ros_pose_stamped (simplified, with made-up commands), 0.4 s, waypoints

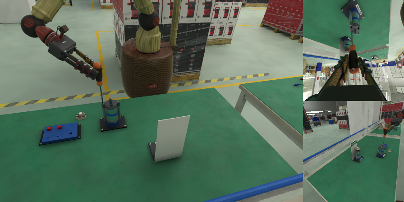R 507 -326 301, 39 75 -53, -88 48 4, 32. Base. Camera 1233 -266 677, -77 20 -60, 22 98 4
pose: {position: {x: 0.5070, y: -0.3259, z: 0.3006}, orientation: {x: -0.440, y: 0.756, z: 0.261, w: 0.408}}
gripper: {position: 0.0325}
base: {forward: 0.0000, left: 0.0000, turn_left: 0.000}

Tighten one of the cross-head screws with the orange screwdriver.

pose: {position: {x: 0.4998, y: -0.3190, z: 0.2968}, orientation: {x: -0.210, y: 0.852, z: 0.143, w: 0.458}}
gripper: {position: 0.0206}
